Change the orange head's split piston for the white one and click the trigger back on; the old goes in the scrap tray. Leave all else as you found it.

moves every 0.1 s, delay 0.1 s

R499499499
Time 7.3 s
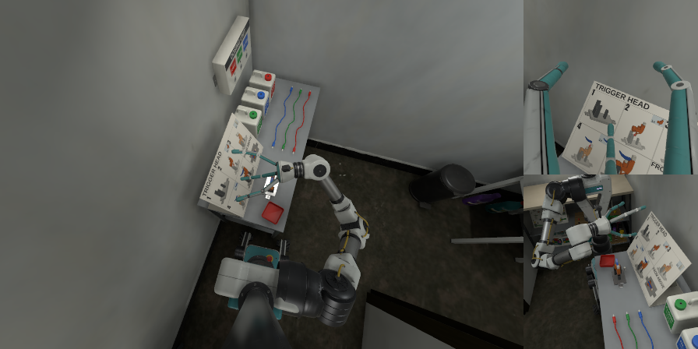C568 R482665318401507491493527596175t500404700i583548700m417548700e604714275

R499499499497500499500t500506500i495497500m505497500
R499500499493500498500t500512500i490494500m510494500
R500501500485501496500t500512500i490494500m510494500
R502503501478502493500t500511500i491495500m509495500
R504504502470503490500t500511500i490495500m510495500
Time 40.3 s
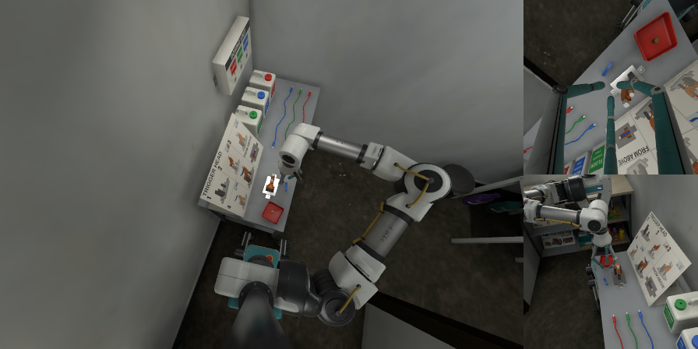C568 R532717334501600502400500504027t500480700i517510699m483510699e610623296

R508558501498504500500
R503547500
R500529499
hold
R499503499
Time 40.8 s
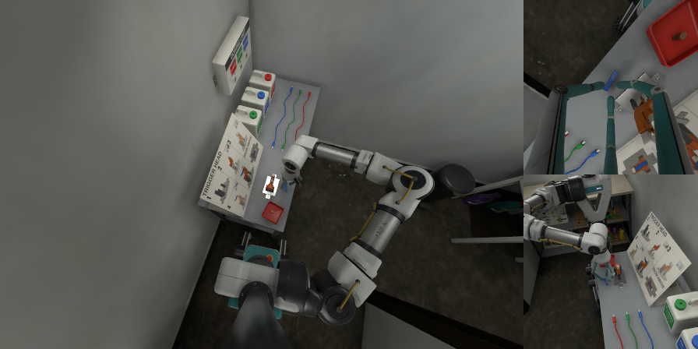C568 R535735334500600500400501508027t500480700i517510699m483510699e610633298

hold
hold
hold
R499508499
R499517500500501500500
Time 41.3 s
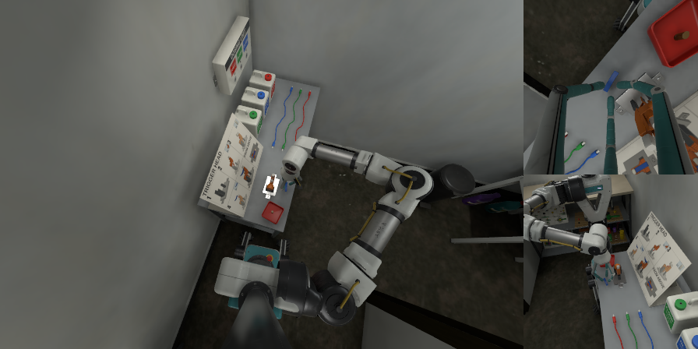C568 R535736335500600500400500508027t500480700i517510699m483510699e610633299

R499521500e498509504
R499519500t500503500i498499500m502499500e500510503
R499512499t500505500i496498500m504497500e499505502
R499506499t500505500i496498500e502506500
R499502499t500505500i496498500m504497500e502501499
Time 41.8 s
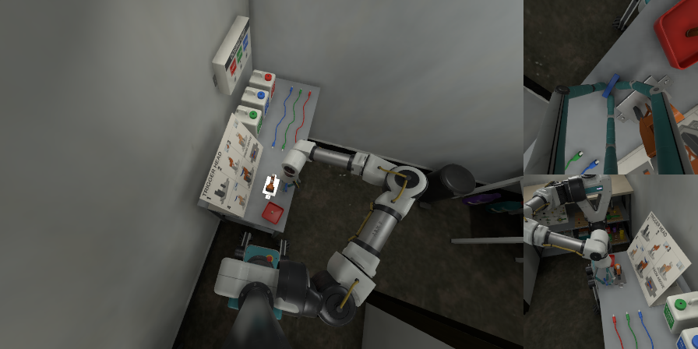C568 R535743334500600500400500509019t500485700i514508699m486508699e609636299

Rt500505500i496498500m504498500e502502499
Rt500501500i496498500m504498500
Ri496497500m500500499
Ri495496500m499500500
Rm499500500
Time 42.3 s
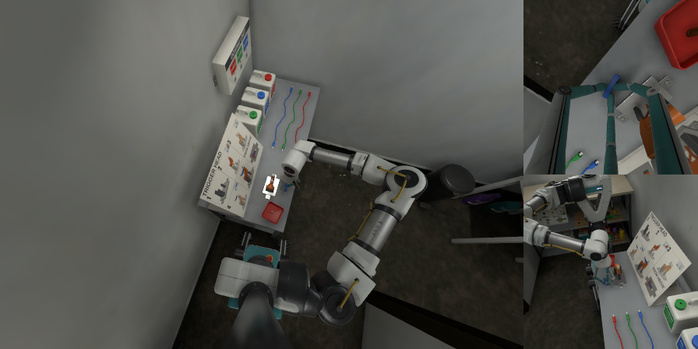C568 R535743334500600500400500509015t500485700i511507700m488508699e609636300

Rt500504499i497498499m503498499
Rt500508497i494496497m508495497
hold
Rt500507498i494495497m505496498
Ri497494498m501496499
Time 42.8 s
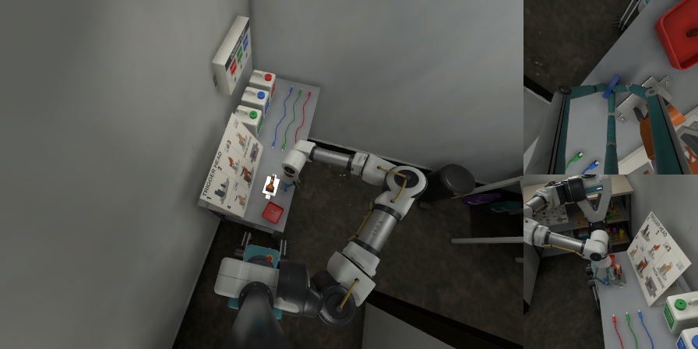C568 R535743334500600500400500509009t500487699i507507699m492507698e609636300

Ri497493498
R499492499
R498479499
R497462500i496496498m504496499
R496447500499501500500
